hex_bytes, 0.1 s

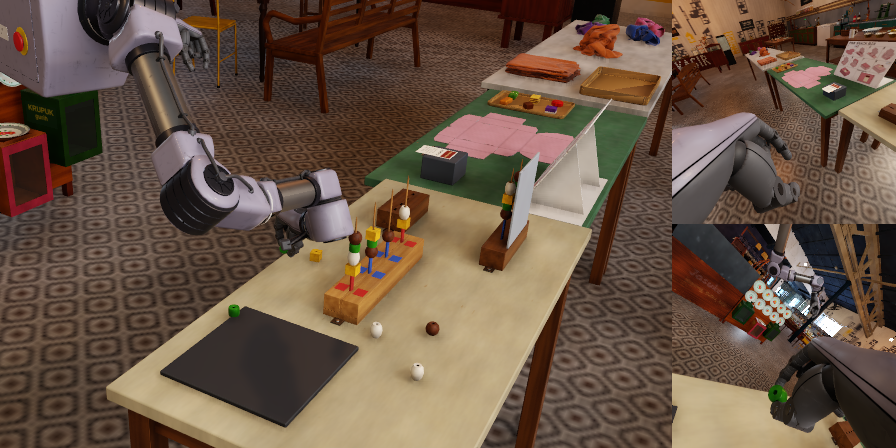R -60 722 1403, -11 90 42, -47 -42 78, 7, tips 14 30 124, 22 61 125, 5 44 63, -12 43 56, -27 39 52. L -352 524 2071, 28 93 -25, -56 -6 -82, 18, tips 15 -24 124, 22 -69 126, 5 -44 74, -11 -40 66, -27 -38 59. Base. Camera 857, 2 43 90, 100 -6 0

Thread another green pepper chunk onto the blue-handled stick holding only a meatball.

78682E79D7EE8528DBFFF800800800800800800800800800800800800800800800800800800800800800D08800800800800800800800800800800800800800800800800800800
